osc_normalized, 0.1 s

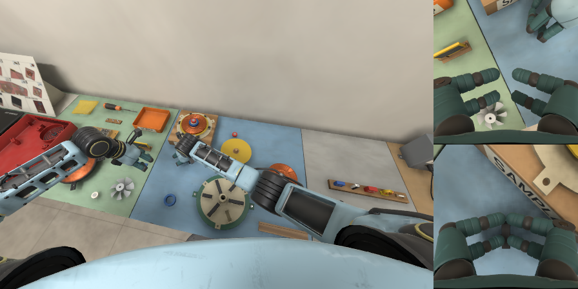R 494 116 8, 33 17 -93, 46 -89 0, 0, tips 19 -8 109, 19 8 109, -19 10 110, -19 -9 110. L 435 262 115, 26 -23 -94, -65 -76 0, 14, tips 19 15 109, 19 -15 109, -19 -16 109, -19 16 109. Base. Head -4 57. Camera 123 -2 673, 54 -4 -84, -6 -100 0

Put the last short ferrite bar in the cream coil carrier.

[-0.001, 0.001, 0.010, 0.000, 0.000, 0.000, 1.00, 0.000, -0.014, -0.006, 0.000, 0.021, -0.006, 0.000, 0.000, 0.000, 0.000, -0.010, -0.007, 0.000, 0.000, 0.000, 0.000, 0.000, 0.000, 0.75, 0.000, 0.000, 0.000, 0.000, 0.000, 0.000, 0.000, 0.000, 0.000, 0.000, 0.000, 0.000, 0.000, 0.000, 0.000, 0.000, 0.000]
